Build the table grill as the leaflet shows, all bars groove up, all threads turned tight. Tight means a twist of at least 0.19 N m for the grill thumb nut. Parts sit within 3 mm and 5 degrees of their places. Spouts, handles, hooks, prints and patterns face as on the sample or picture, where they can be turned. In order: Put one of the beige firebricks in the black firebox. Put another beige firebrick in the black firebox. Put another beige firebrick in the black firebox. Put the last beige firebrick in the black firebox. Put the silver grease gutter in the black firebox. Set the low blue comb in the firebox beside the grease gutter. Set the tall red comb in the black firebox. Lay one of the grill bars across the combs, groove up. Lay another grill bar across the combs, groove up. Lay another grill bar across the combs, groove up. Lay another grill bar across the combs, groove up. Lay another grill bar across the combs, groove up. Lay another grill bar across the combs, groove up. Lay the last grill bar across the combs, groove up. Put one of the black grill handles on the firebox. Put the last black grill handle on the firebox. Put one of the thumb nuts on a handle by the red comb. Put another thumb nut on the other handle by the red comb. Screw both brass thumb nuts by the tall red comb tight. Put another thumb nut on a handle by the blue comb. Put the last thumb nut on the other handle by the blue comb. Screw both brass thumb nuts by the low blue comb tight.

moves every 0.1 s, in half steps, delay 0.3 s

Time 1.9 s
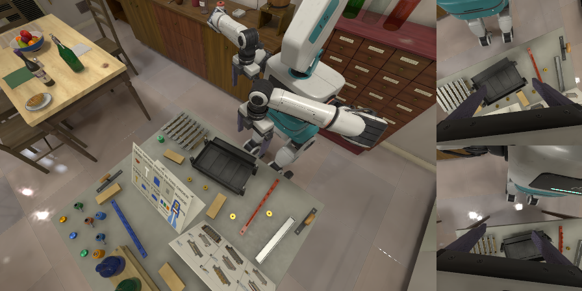C559 R528663419500600500556500417128e499610486 L531662347500600500557500418128e600607320

hold
R500496500 L500496500
R500484500e500484500 L500484500e500484500
R500468500e500466500 L500468500e500466500
R500454500e500456500 L500454500e500456500
R500446500e503454500 L500446500e500454503
R500452500e503456500 L500452500e499458501
R500458500e500460500 L500458500e500460500
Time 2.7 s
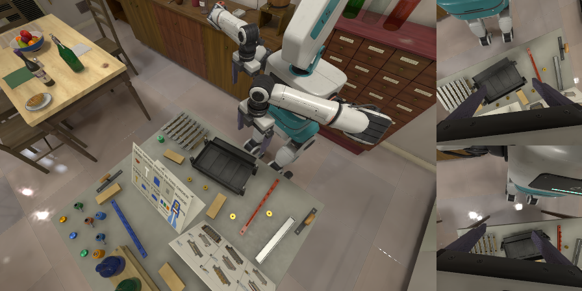C559 R528658419500600500556500417128e500607486 L531657347500600500557500418128e600603321

R500464500e500462500 L500464500e500460500
R500464500e500462500 L500464500e500460500
R500462500e500460500 L500462500e500462500
R500462500e500462500 L500462500e500462497
R500472500e497464500 L500474500e501464496
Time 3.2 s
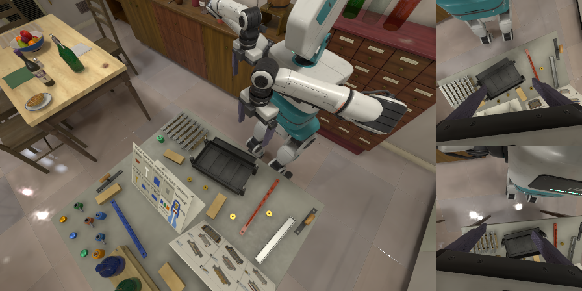C559 R528645419500600500556500417128e500595486 L531645347500600500557500418128e600591321

L500490500
hold
hold
hold
hold
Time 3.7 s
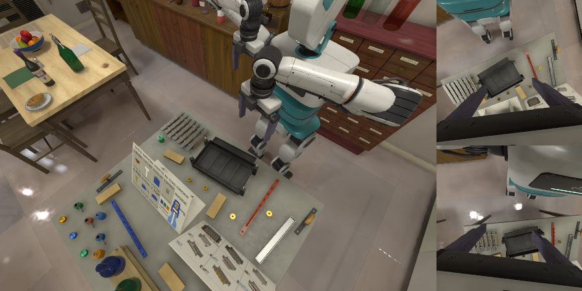C559 R528639419500600500556500417128e500586487 L531638347500600500557500418128e600582320

L500498500 E499498
E488486
E473470
E464460
E471468
hold
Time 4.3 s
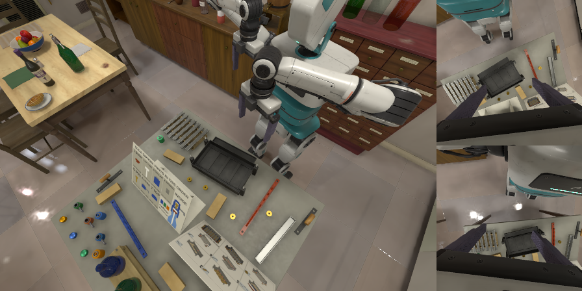C559 R528639419500600500556500417128e500586487 L531638347500600500557500418128e600583320

hold
hold
hold
hold
hold
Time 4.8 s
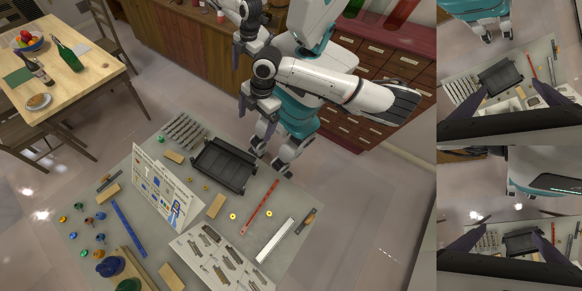C559 R528639419500600500556500417128e500586487 L531638347500600500557500418128e600583320

B501500501
B508500509
B521500525
L498502496 B535501543
R496502492 L496504492 B546502555
B549503558
R500500497 B545503554
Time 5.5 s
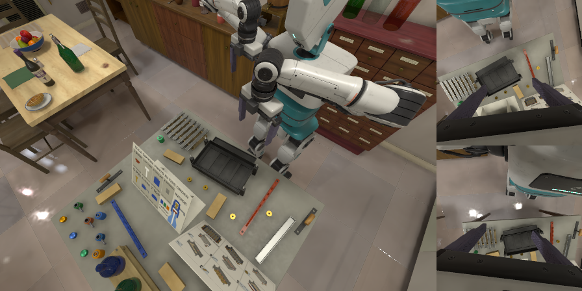C559 R525638412500600500560500420128e495586481 L531637341500600499561500421128e601583318

B535502542
B520500525
hold
R502498509 L501496507
hold
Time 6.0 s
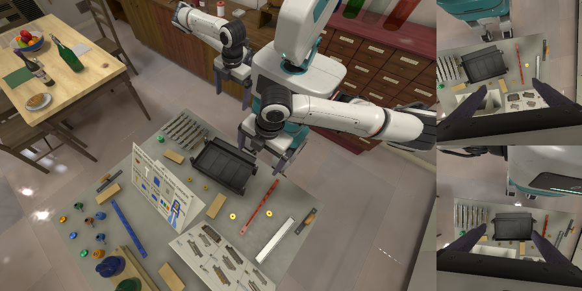C559 R511639381500600501574500433128e469586443 L531638312500600500575500433128e605583304

hold
hold
hold
hold
hold
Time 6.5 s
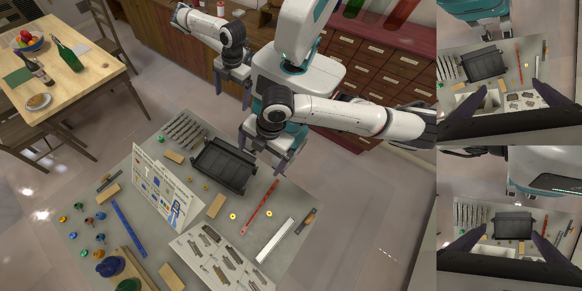C559 R512639382500600500575500433128e467586441 L531638313500600500575500434128e605583304

hold
hold
R500500500500502500500
R503500500500504497500
R503502500499506496500e502498509
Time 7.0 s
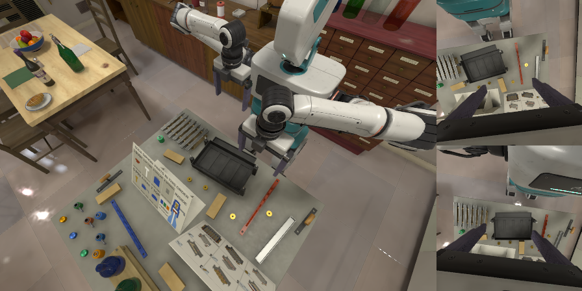C559 R511639382500600500575500433128e467586441 L531638312500600500575500434128e605583304

R503502500499510493500
R506500500499514493500e505494517
R508500500499518490500e509490522
R510500499498520489500e508492525
R510500496498524486500e507494526
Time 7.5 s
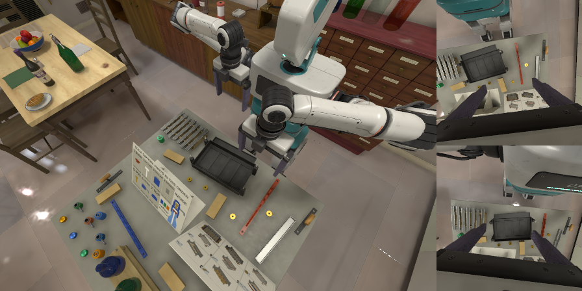C559 R512639382504600500570497429128e467586442 L531638313500600500575500434128e605583304

R510500494497526484500e508494530
R510496491496530480500e509496535
R509492489496534477500e509496537
R509490486494538476500e509498540
R508486482493540474500e512500543
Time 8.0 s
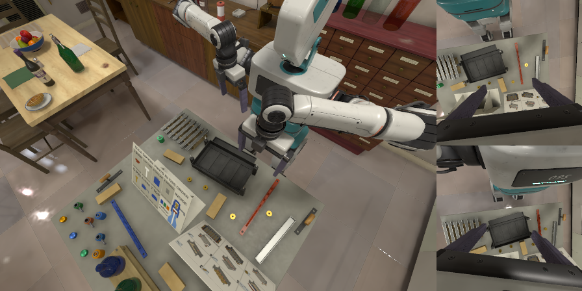C559 R515639381516599495552487416128e469584449 L531638312500600500575500434128e605583304

R507482478492542470500e513502545
R502474472491546465500e513504547
R498468467489548464500e513508550
R492462464487550461500e513512550
R485454462488552457500e512516553
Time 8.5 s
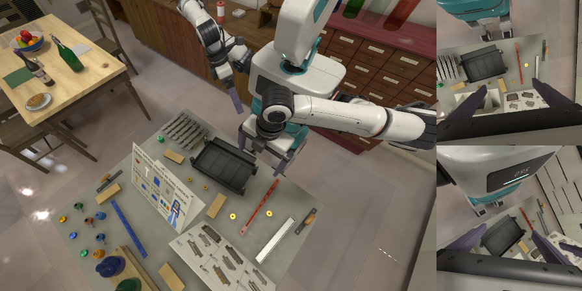C559 R517635376536591479512473404128e472584460 L531638312500600500575500434128e605583304

R474446462487554453500e512520553
R461440459485556450500e512524553
R451436460483556445500e511528552
R440432465484554442500e508534549
R425430470482554438500e509538546
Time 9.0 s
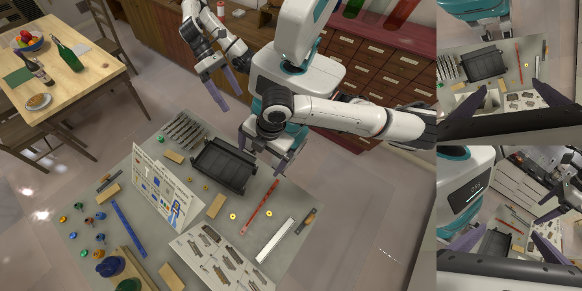C559 R512622366551568447453470417128e476587474 L531638312500600500575500434128e605583304

R411432475483554432500e507540544
R399436483483552430500e505544539
R390444491483550427500e502548536
R380456497483548424500e501548531
R374472503485544423500e497550527
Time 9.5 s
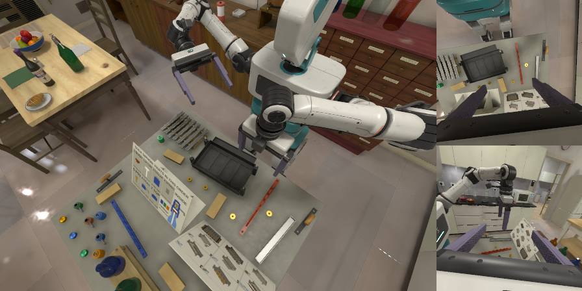C559 R492604357543527414410504456128e478596487 L531638312500600500575500434128e605583304

R371492508485542420500e495552521
R370510511486540418500e493554517
R363520512483540421500e485562508
R349526508480544429500e472578496
R354542499483544435500e460580476
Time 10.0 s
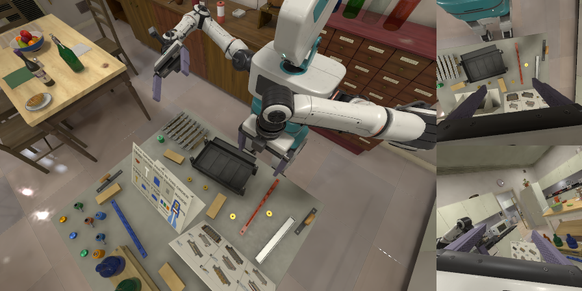C559 R459596358509492401425565488128e478610495 L531638312500600500575500434128e605583304

R385560479491536436500e454576460
R429578453502524436500e448572445
R473604430515514436500e445564429
R516610416525502443500e449544422
R558608411534492451500e454524415
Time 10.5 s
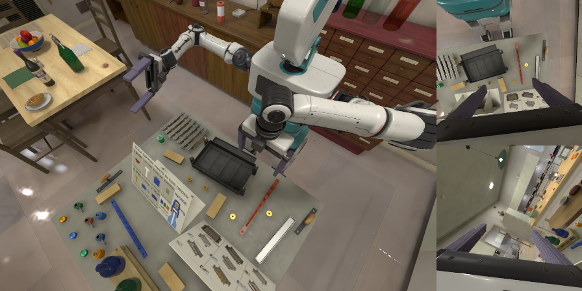C559 R424607357466487407477597495128e470629492 L531638313500600500575500434128e605583304

R594608416542484457500e459510408
R619604429547478466500e464498406
R622602450552474475500e471484408
R581600479558480484500e479472425
R513598512559494488500e487462440
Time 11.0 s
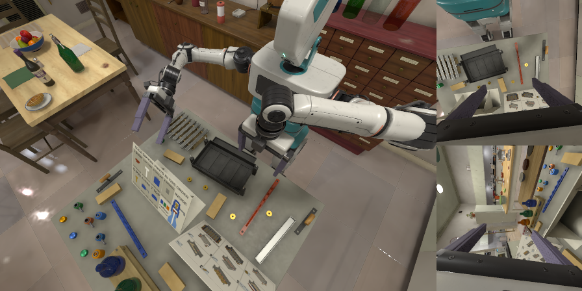C559 R437637334474531409524594525128e457639470 L531638312500600500575500434128e605582304

R462590536556504491500e493460456 Le501500499
R445576549553508493500e496462463
R447558558550508493500e499458469
R454542562546508494500e501460477
R458528564540508494500e503460479
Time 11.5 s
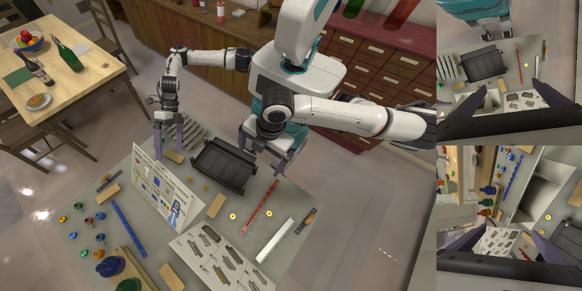C559 R446663335489576436533564570128e452632451 L531638312500600500575500434128e605582304

R462518566537506494500e504460480
R468506563534506494500e505462482
R472496559532506493500e505466479
R477490555526506493500e506470489
R480486550522506494500e506474492
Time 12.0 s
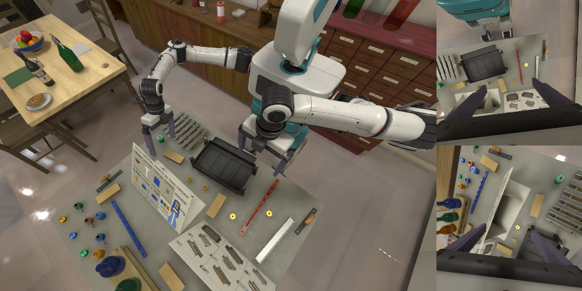C559 R434672352492595471541530586128e452621445 L531638313500600500575500434128e605583304

R483484544519506494500e507474493
R488484538517504495500e508474491
R491484532513504497500e506480495
R493486525510504496500e504486496
R495488521e502488496
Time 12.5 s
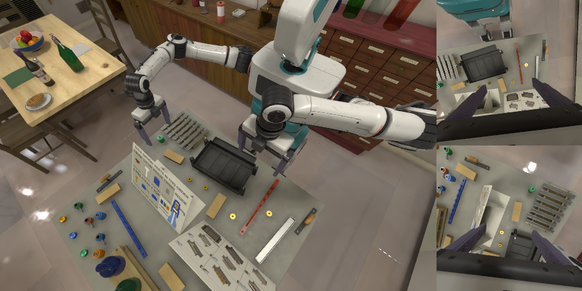C559 R429668366498600492547508588128e454613442 L531638313500600500575500434128e605583304

R496492514504502499500
R498496507
hold
hold
R500520500500500500460 L492516497499500501460
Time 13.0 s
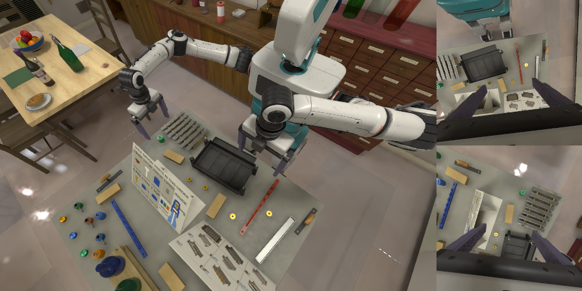C559 R427665372500600500549500587128e455609441 L531638313500600500575500434128e605583304

R500542500500500500460 L479534492499498501460
R500568500501500499460 L465556488497496503460
R500588500500500500460e493528507 L456572483496496504460
R500600500500500500478e493530507 L451582482494496505478
R500600500 L447584480494494505500
R500602500 L447584480494494505500
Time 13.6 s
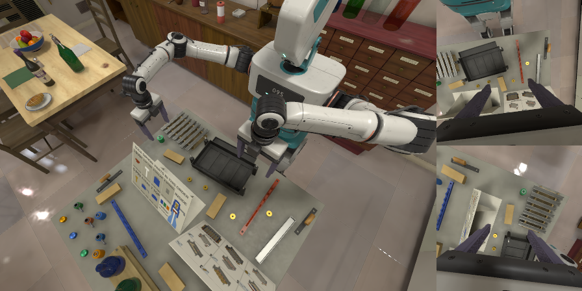C559 R427674371500600500549500587094e454613441 L527645311499600498576500435094e602585303

R499600501 L447586480494496505500e456530499
R500588500 L447584480494496505500e454530503
R500576500 L449582481494494505500
R500568500 L450584480494494505500
R500564500e499516490 L449586479494494505500
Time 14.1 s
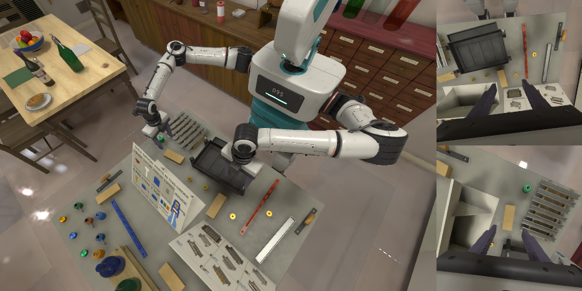C559 R427701372500600500549499587072e452623441 L513668306495600493579499438072e591593301

R500562500e499516487 L447584480494496505500
R500562500 L449582479493496507500
R501566501 L450580480493496507500
R500562500 L454574482494496505500
R499554499 L464558487496496504500
